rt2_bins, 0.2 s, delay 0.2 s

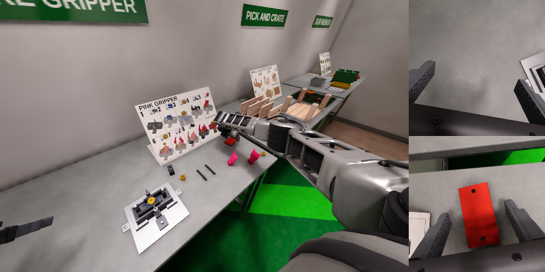R 613 -449 38, 23 -54 -81, -92 -39 0, 74. L 410 296 176, 55 -20 -81, -34 -94 0, 110. Base. Camera 118 -37 525, 71 -34 -61, -43 -90 0

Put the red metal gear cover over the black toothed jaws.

0 129 124 118 128 128 130 83 128 128 128 128 128 128 0 128 128 128
